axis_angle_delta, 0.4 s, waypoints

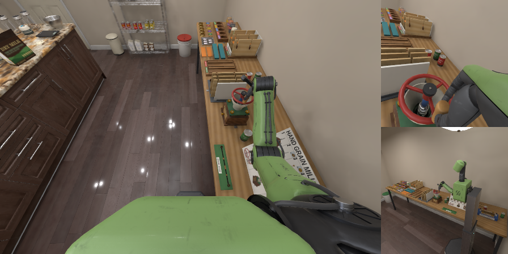R 652 -326 279, 20 15 -97, 69 -72 3, 12, tips 15 28 124, 15 66 125, 7 44 65, -10 41 57. Base. Head 0 58. Camera 119 0 803, 53 0 -85, 0 -100 0

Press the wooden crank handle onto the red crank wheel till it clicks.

position: -0.1 -1.0 0.0; rotation: 0.02 -0.01 -1.00 1.4; gripper: 0.0; thumb: 0.0 1.0 -0.3; index: 0.1 -1.0 -0.3; middle: 0.0 0.1 -0.2; ring: 0.0 0.1 -0.1
base: 0.0 0.0 0.0
